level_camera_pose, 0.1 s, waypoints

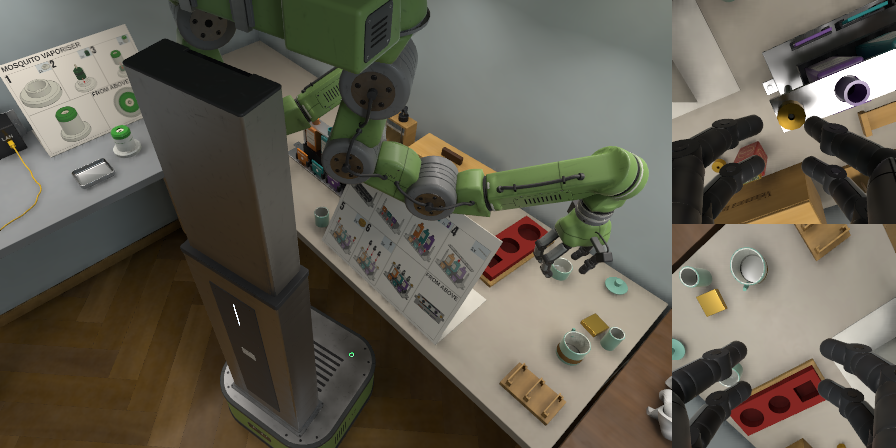R 462 802 599, 0 100 0, -99 0 -10, 56, tips 18 -36 146, 18 36 147, -18 36 147, -18 -36 146. L 87 859 1059, 0 100 0, -28 0 96, 31, tips 18 23 147, 18 -24 146, -18 -23 146, -18 23 147. Base. Camera 1039, -1 75 66, 100 1 0
R616701400500600500401500490056t500500500i500500500m500500500r500500500 L522715515500600500472500596031t500500500i500500500m500500500r500500500 B500500500

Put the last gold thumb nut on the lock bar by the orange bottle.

Rr500499500 L534714512500600500491500600027t500497499i500503499m500503499r500497499
